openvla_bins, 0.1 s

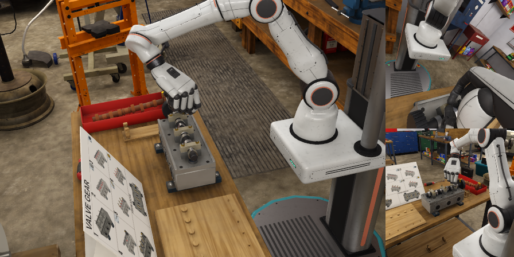R -32 -51 1517, 5 83 56, 84 26 -47, 0, tips 25 53 155, 26 78 158, 10 64 90, -15 61 80, -31 60 73. Base. Camera 958, -5 -83 -56

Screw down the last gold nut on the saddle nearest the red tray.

128 128 128 126 97 107 0 128 126 128 128 129 128 128 128 128 128 128 128 128 128 128 128 128 128
